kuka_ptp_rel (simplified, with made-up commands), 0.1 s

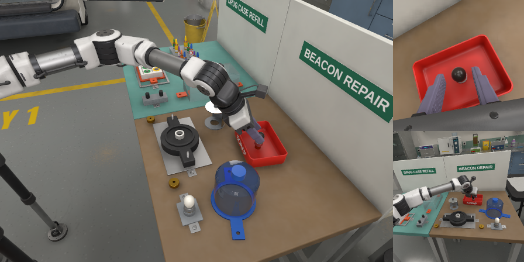R joints -10 92 88 79 115 63 -46, 885 -361 844, 55 -31 -78, -49 -87 0, 42. Torso joints 507. Camera 481 -725 1322, 36 64 -68, 88 -48 1

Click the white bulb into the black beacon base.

PTP_REL {A1 -1.03, A2 1.26, A3 -1.09, A4 2.72, A5 -0.99, A6 1.38, A7 -0.59}
GRIP(44.8)
